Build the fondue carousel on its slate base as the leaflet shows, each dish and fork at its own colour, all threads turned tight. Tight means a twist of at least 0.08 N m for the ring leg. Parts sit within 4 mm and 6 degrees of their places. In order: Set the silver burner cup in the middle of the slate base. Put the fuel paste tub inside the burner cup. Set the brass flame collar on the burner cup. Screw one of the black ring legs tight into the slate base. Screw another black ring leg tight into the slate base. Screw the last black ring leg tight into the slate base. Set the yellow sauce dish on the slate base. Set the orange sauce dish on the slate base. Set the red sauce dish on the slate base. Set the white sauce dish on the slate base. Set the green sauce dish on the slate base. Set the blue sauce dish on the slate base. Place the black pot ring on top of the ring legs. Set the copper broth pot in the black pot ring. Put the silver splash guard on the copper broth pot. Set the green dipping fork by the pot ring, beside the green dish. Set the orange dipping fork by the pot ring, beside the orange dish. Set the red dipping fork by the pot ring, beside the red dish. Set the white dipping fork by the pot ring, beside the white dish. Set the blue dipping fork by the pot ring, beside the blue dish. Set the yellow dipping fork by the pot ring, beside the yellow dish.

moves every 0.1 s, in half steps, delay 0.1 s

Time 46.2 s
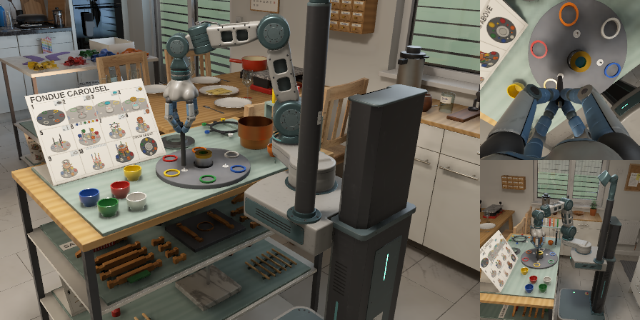C523 R453621611500600500565500424010t500486657i514500658m500514657r486500658e525544606

R500500500i469498479r531498479
Ri469498480r531498480
Ri469498480m500472481r531498480
Ri469498480r531498480
Ri469498480r531498480
Ri469498480r531498480
Ri469498480r531498480
Ri469498480r531498480
R502502499i469498480r531498480
R504504498i469498480r531498480
R504506498i469498480r531498480
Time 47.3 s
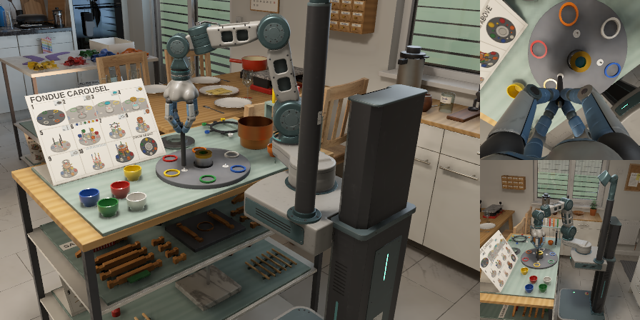C523 R454622611500600500565500424010t500486657i514500658m500514657r486500658e525544606

R502506499i469497480r531497480
R500510500i469497480r531497480
R500510500i469497480r531497480
R500510500i469497480r531497480
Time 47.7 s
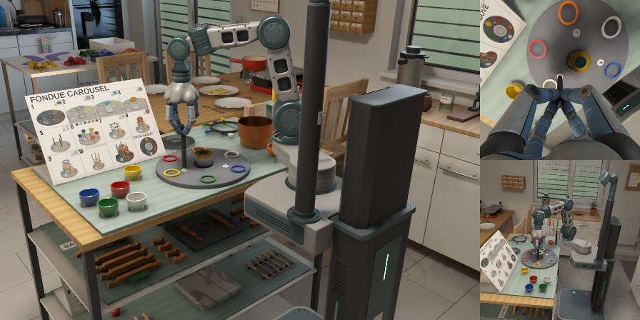C523 R454624611500600500564500424010t500486657i514500658m500514657r486500658e525544606

R500508500i469497480r531497480
R498506501i469497480r531497480
Ri469497480r531497480
Ri469497480r531497480
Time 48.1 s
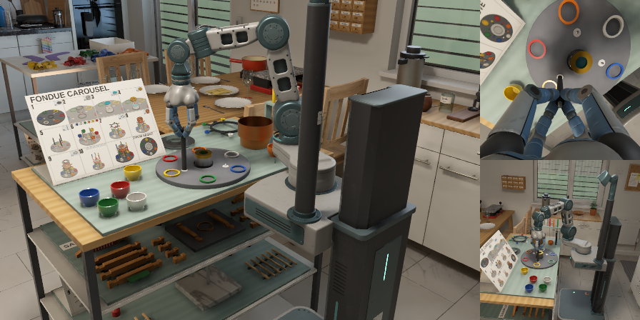C523 R454625611500600500565500424010t500486657i514500658m500514657r486500658e524545606

Ri469497480r531497480
Ri469497480r531497480
Ri469497480r531497480
Ri469497480r531497480
R501500502500528500500i469497480r531497480
R501500502500574500500i469497480r531497480
R500500500500610500500i469497480r531497480
R501500502500624500500i469497480r531497480
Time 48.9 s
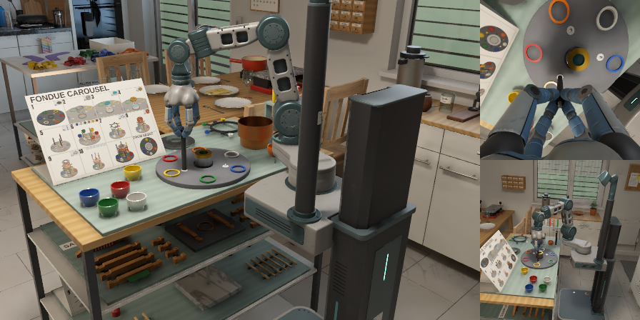C523 R454625611500600500545500411010t500486657i514500658m500514657r486500658e524544606

R501500502500626500500i469497480r531497480e499502503
R501500502500626500500i469497480r531497480
R501500502500626500500i469497480r531497480
R500500500500626500500i469497480r531497480
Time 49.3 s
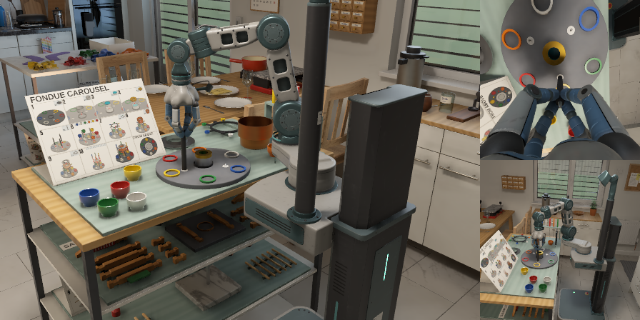C523 R454625611500600500459500409010t500486657i514500658m500514657r486500658e524544606

R500500500500626500500i469497480r531497480
R501500502500626500500t500520489i469496480r531496480
R500500500499624498500i469496480r531496480
R500500500499624498500i469496480r531496480
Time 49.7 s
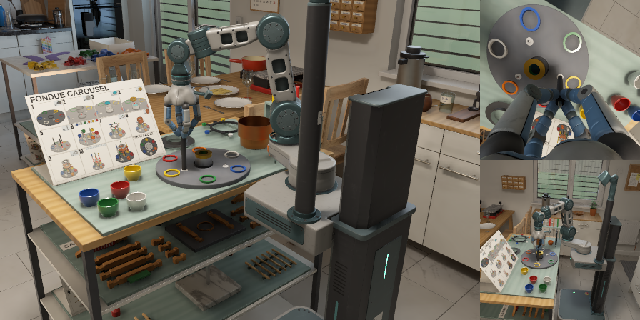C523 R454625611500600501403500475010t500486657i514500658m500514657r486500658e524544605

R500500500500626500500i469496480r531496480
R502500499501626502500i469496480r531496480
R500500500500626500500i469496480r531496480
R500500500500624500500i469496480r531496480e500500500
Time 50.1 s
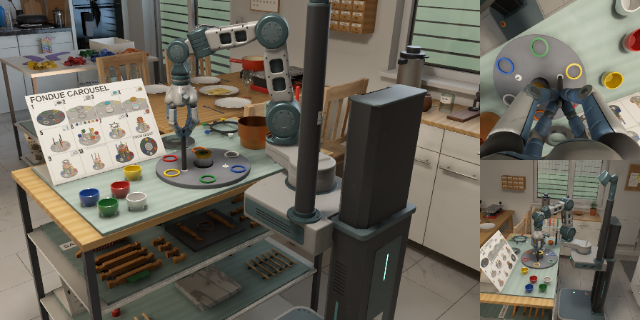C523 R454625611500600500420500560010t500486657i514500658m500514657r486500658e524543604

R500500500500624500500i469496480r531496480
R500500500501624502500i469496480r531496480
R499500498500626500500i469496480r531496480
R499500498500626500500i469496480r531496480
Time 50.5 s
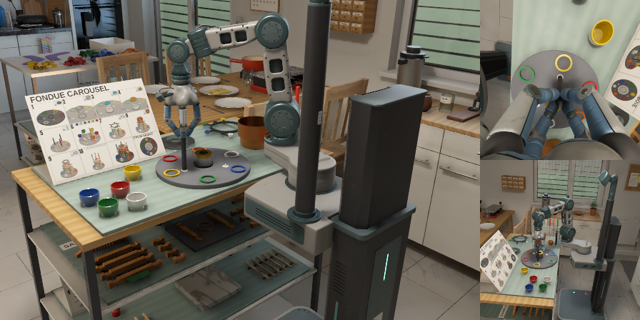C523 R454625611500600500496500600010t500486657i514500658m500514657r486500658e523543603

R500500500500626500500i469496480r531496480
R500500500500626500500i469496480r531496480
R500500500500626500500t500510495i483498491m500485492r517498491
R500500500500626500500t500501500i499500500m500501500r499500500e500498491
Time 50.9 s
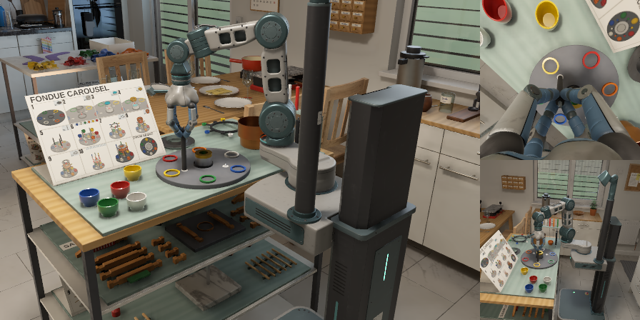C523 R454625611500600500576500565010t500486657i514500658m500514657r486500658e523543601

R500500500500598500500t500498500i502500500m500502500r498500500
R500502500500550500500t500496500i504500500m500504500r496500500
R500502500t500493499i507500499m500506499r493500499
Ri507500499m500507500
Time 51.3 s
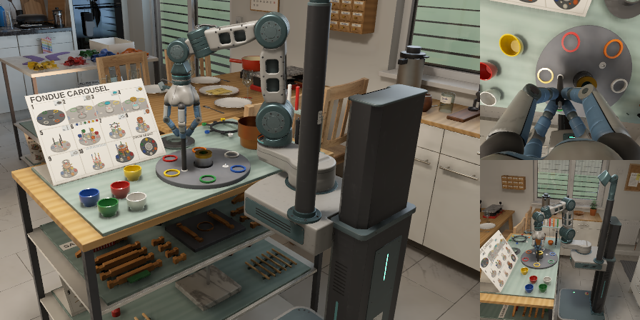C523 R454625611500600499600500504015t500483658i517500659m500517658r483500658e523542599

Rt500497500i504500499m500503500r496500499
R500500500500492500500
R500500500500450500500i499500500r501500500
R500498500500404500500
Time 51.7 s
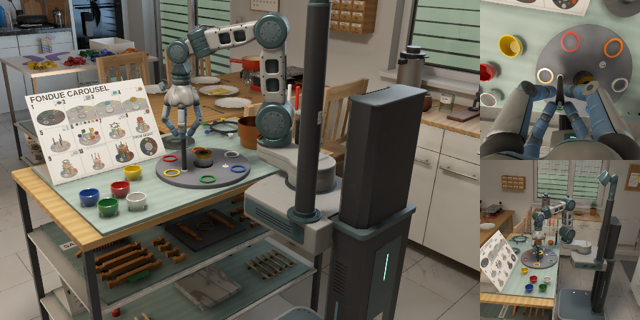C523 R454625611500600500600500506025t500478657i522500658m500522658r478500657e523543599

R500498500500380500500
R500500500500376500500
R500500500500376500500
R501500502500374500500
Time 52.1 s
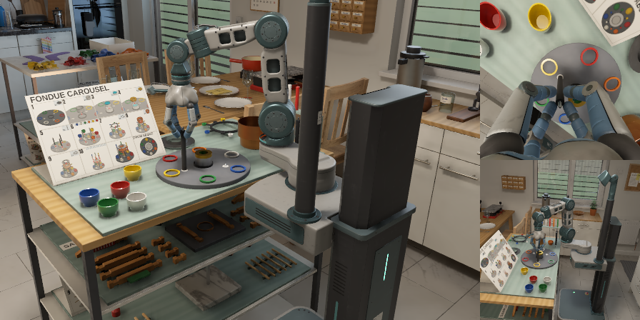C523 R454625611500600500568500573024t500478658i522500658m500522658r479500658e523543601

R501500502500374500500
R500500500500374500500
R500500500498374501500
R500500500498376501500
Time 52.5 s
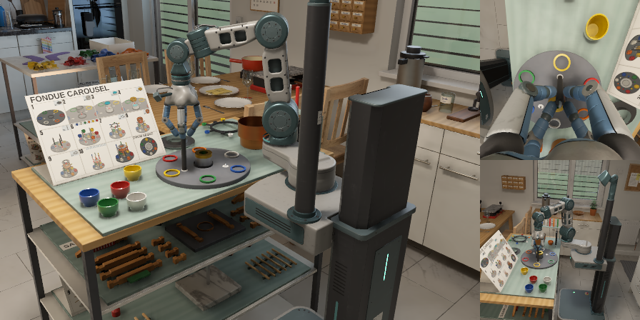C523 R454625611500600500485500599024t500478658i521500658m500522658r479500658e523543603

R501500502500376500500
R500500500500374500500
R500500500500374500500
R500500500500374500500
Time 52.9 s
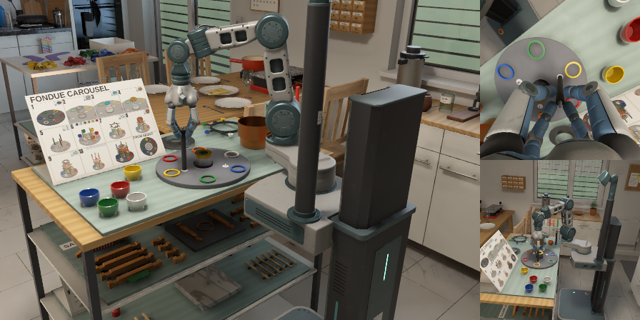C523 R454625611500600500414500550024t500478658i521500658m500522658r479500658e524543604

R500500500500376500500
R499500498500376500500
R500500500500374500500
R502500499500374500500
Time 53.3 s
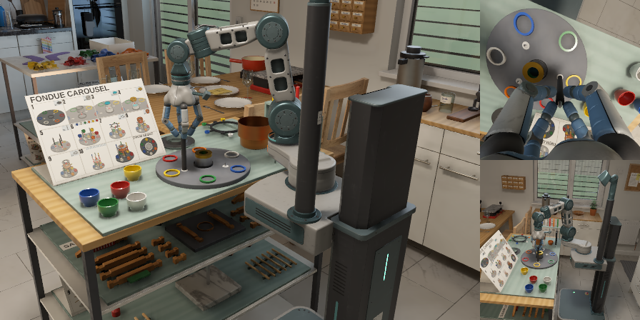C523 R454625611500600500407500464024t500478658i521500658m500522658r479500658e524544605

R502500499500374500500
R500500500500374500500t500505500i495500500m500495500r505500500
R500500500501376502500
R500500500501384502500t500505500i494500500m500495500r505500500
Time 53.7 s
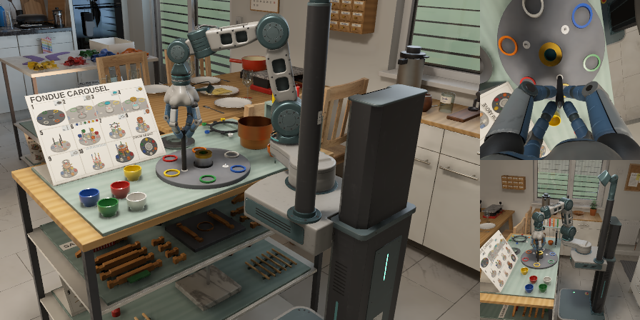C523 R454625611500600500470500405023t500479658i521500658m500521658r479500658e524544606

R500498500500424500500t500506500i494500500m500495500r506500500
R500500500t500505500i494500500m500495500r506500500
Rt500502499i498500499m500498499r502500499
R500500500500500500500t500508495i487500492m500487493r513500493
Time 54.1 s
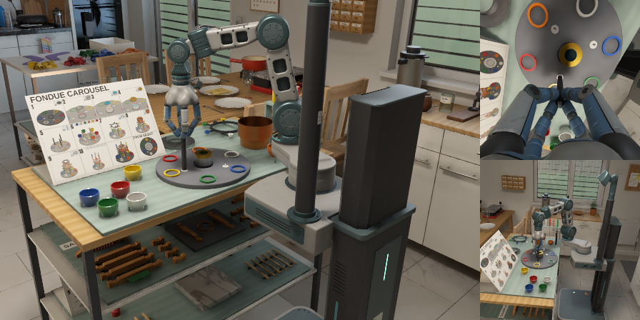C523 R454625611500600500525500403013t500485659i516500659m500516658r484500659e524544606

Rt500515490i476500484m500477485r523500484
R500500500t500519488i470500480m500471481r530500480
R500498500501528502500
R500498500501574502500i472500481r528500481
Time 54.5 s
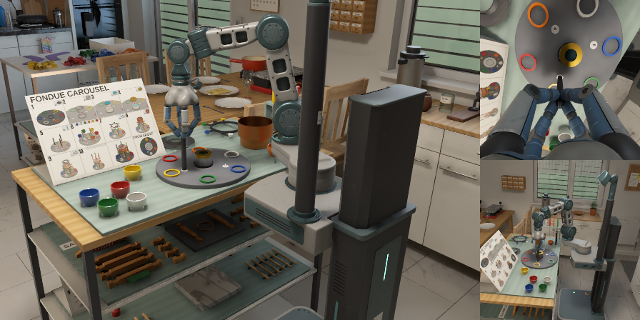C523 R454626611500600500526500403010t500486657i514500657m500515657r485500657e524544606

R500498500500610500500e501502502
R500498500500624500500
R500498500500626500500
R500498500500626500500
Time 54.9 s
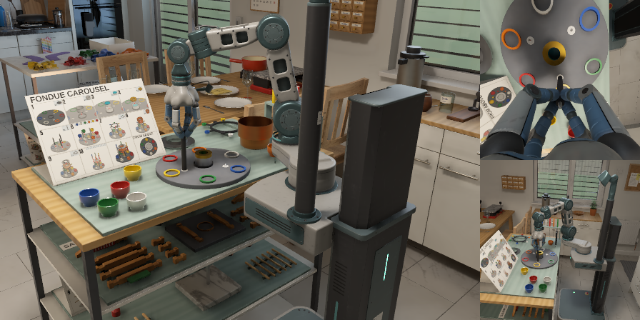C523 R454626611500600500460500408010t500486657i514500657m500515657r485500657e524544606

R500498500500626500500
R500498500500626500500
R500498500500626500500
R500498500500626500500
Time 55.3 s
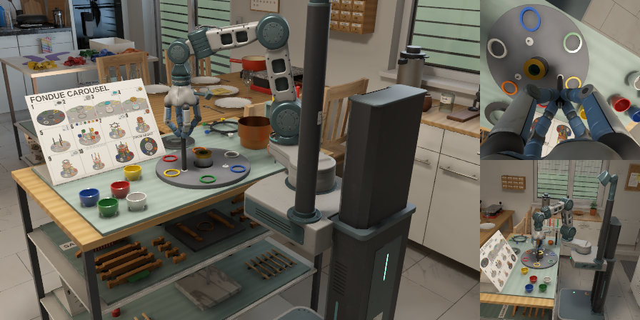C523 R454626611500600500403500474010t500486657i514500657m500515657r486500657e524544605

R500498500500626500500
R500498500500624500500
R501498502500624500500e501500502
R501498502500626500500
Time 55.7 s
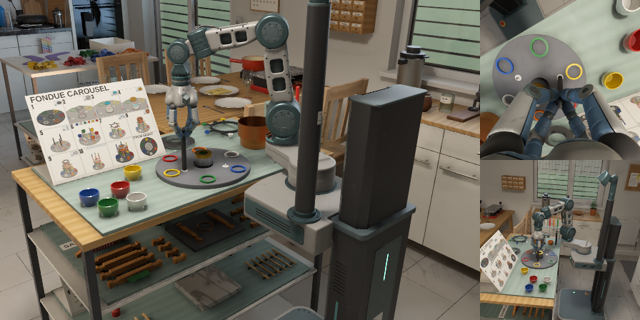C523 R454626611500600500420500559010t500486657i514500657m500515657r485500657e524543604

R501498502498626501500
R500498500498626501500
R501496502500626500500
R500496500500626500500
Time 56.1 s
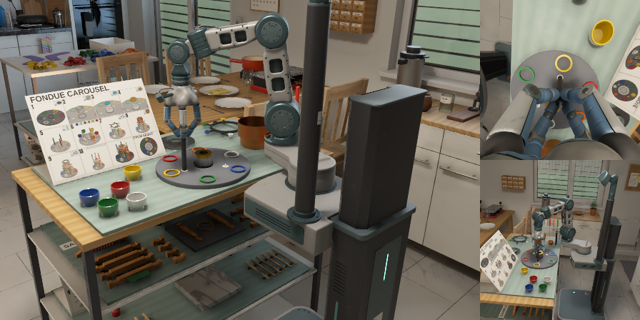C523 R454626611500600500496500600010t500486657i514500657m500515657r485500657e524543603

R500496500500626500500
R500496500500626500500
R500496500500626500500t500509496i485500492m500485492r515500492
R500496500500624500500t500499500i499500500m500499500r499500500
